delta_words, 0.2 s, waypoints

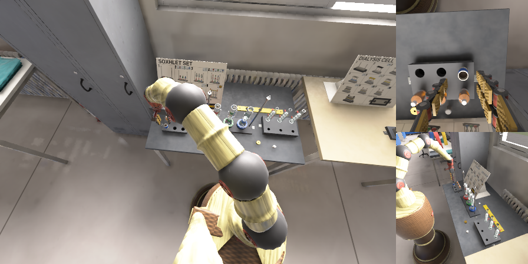R -220 889 483, 1 100 -1, -99 1 10, 55. Base. Camera 1735, 0 91 41, 100 -1 0

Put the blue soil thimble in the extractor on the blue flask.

R left 1 down 9 away 1 tipleft 1 B500500500
